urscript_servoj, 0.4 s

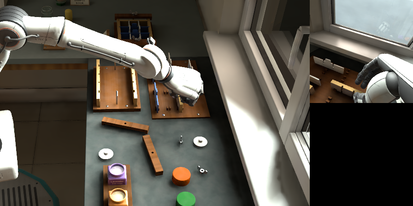R joints 12 25 87 23 39 -26, 783 -35 65, 8 36 -93, 98 -20 0, 20, tips 22 46 176, 34 87 178, 10 87 178, -14 57 94, -30 55 85. Torso joints 278. Base. Camera 273 -1226 1131, 25 72 -65, 96 -28 5
servoj([0.2108, 0.4335, 1.5159, 0.4065, 0.6797, -0.4468])
rq_move(218)
set_thumb([0.022, 0.046, 0.176])
set_index([0.034, 0.087, 0.178])
set_middle([0.010, 0.087, 0.178])
set_ring([-0.014, 0.057, 0.094])
set_little([-0.030, 0.055, 0.085])
set_torso([0.278])
set_base([0.000, 0.000, 0.0000])

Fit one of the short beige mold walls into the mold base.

servoj([0.2078, 0.4343, 1.5144, 0.4035, 0.6788, -0.4414])
rq_move(217)
set_thumb([0.022, 0.045, 0.176])
set_ring([-0.014, 0.057, 0.093])
set_base([0.000, 0.000, 0.0001])
